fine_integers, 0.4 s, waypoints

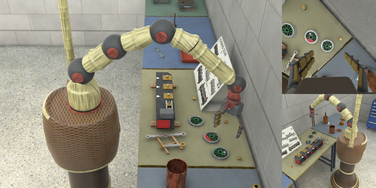R 727 -209 180, -2 0 -100, 59 -80 -1, 109. Base. Camera 135 -1421 1345, 11 80 -59, 99 -14 -1
72705,-20930,18012,-29799,-9826,238,10895,0,0,0

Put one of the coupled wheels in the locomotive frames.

72656,-20870,7914,-29794,-9824,253,10895,-2,-13,0
